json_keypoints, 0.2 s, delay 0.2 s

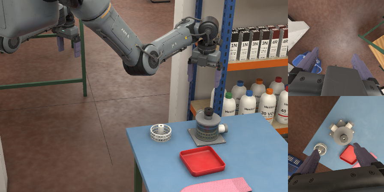R 558 -367 239, 0 0 -100, 19 -98 0, 94. L 515 312 185, 0 0 -100, 0 -100 0, 94. Base. Camera -739 -1063 975, 70 52 -49, 61 -79 2
{"right": {"points": [557.5, -367.7, 358.8, 546.7, -311.4, 238.9, 568.5, -423.3, 238.6]}, "left": {"points": [515.3, 311.7, 305.0, 515.4, 254.7, 185.1, 515.3, 368.7, 185.0]}, "base": [0.0, 0.0, 0.000]}

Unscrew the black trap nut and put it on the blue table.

{"right": {"points": [547.1, -402.0, 358.6, 569.7, -350.1, 238.4, 524.8, -454.9, 238.8]}, "left": {"points": [515.1, 311.6, 304.8, 515.1, 254.6, 184.8, 515.1, 368.6, 184.8]}, "base": [-0.1, 0.0, 0.000]}
